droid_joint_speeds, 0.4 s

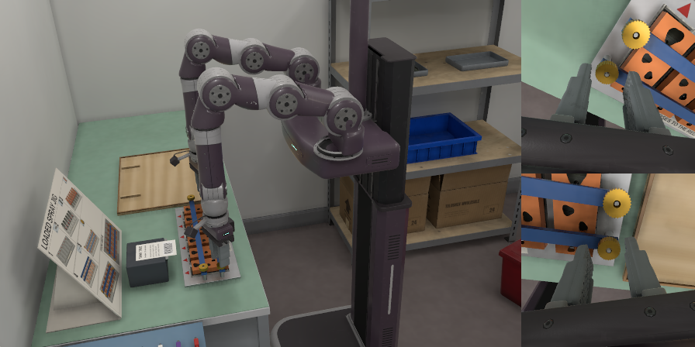R joints 2 71 -10 119 82 0 77, 405 -199 72, 0 0 -100, 32 -95 0, 36. L joints 1 69 -6 117 -98 0 -61, 405 192 73, 0 0 -100, 37 -93 0, 36. Torso joints 845. Base. Camera 499 1472 1031, -15 -86 -48, -98 20 -5

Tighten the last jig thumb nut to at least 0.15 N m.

[0.00, 0.06, 0.02, -0.07, -0.32, 0.00, -0.30, 0.62, 0.00, 0.09, -0.03, -0.06, 0.34, 0.00, 0.30, 0.62, 0.025, 0.000, 0.000, 0.000]
